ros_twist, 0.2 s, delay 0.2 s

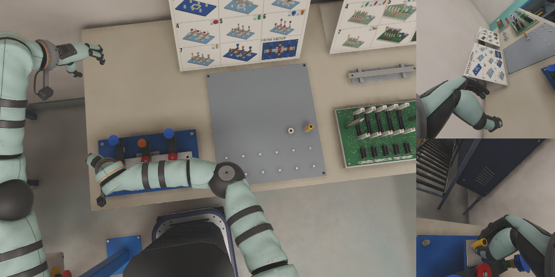R 442 187 64, 0 0 -100, 71 71 0, 7, tips 13 27 104, 20 48 105, 5 45 105. L 661 124 296, 0 0 -100, -49 87 0, 50, tips 13 -8 105, 20 -71 106, 5 -71 106. Base. Camera 308 -125 1042, 17 -2 -99, -15 -99 0

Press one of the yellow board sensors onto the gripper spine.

right_twist: {linear: {x: -0.001, y: -0.003, z: 0.012}, angular: {x: 0.00, y: 0.00, z: 0.00}}
right_gripper: {position: 0.012}
right_thumb: {thumb_x: -0.001, thumb_y: -0.011, thumb_z: 0.001}
right_index: {index_x: -0.001, index_y: 0.010, index_z: 0.001}
right_middle: {middle_x: 0.005, middle_y: 0.010, middle_z: 0.000}
left_twist: {linear: {x: 0.000, y: 0.000, z: 0.000}, angular: {x: 0.00, y: 0.00, z: 0.00}}
left_gripper: {position: 0.050}
left_thumb: {thumb_x: 0.000, thumb_y: 0.000, thumb_z: 0.000}
left_index: {index_x: 0.000, index_y: 0.000, index_z: 0.000}
left_middle: {middle_x: 0.000, middle_y: 0.000, middle_z: 0.000}
cmd_vel: {linear: {x: 0.000, y: 0.000}, angular: {z: 0.00}}
